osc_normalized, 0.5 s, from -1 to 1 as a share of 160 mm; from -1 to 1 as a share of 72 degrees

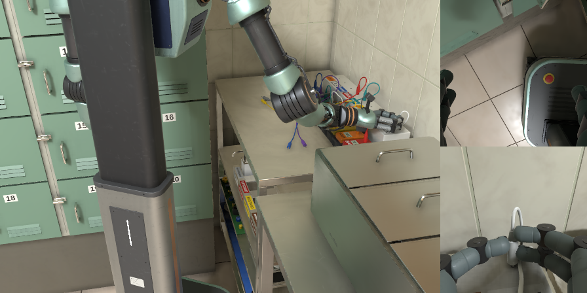R 397 -675 996, 37 -92 -11, -93 -37 4, 4, tips 0 -12 129, 12 8 130, -12 9 131. L 216 264 607, 15 3 -99, 0 -100 -3, 126, tips 0 75 145, 12 -74 147, -12 -74 147. Base. Camera -1005 -596 1641, 82 31 -49, 34 -94 -3

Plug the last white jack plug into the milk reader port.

[-0.019, 0.031, -0.118, 0.000, 0.000, 0.000, 1.00, 0.000, 0.047, -0.033, 0.000, -0.048, -0.026, 0.000, -0.040, -0.023, -0.003, 0.005, 0.000, 0.000, 0.000, 0.000, -1.00, 0.000, 0.000, 0.000, 0.000, 0.000, 0.000, 0.000, 0.000, 0.000, 0.000, 0.000, 0.000]
